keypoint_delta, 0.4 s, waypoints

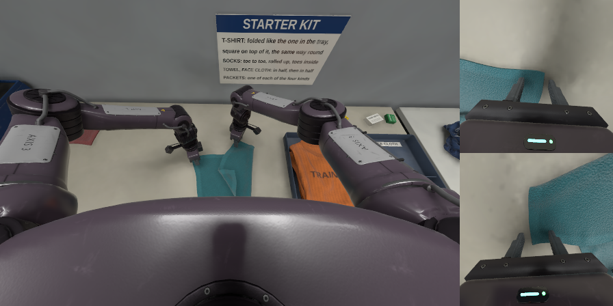R 45 696 422, 0 100 -4, -42 -4 -91, 50. L -167 695 320, 0 100 -4, -30 4 95, 50. Base. Head 0 63. Camera 716, 0 89 45, 100 0 0

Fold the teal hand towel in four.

R500502501 L499502500 B500500500 E500500
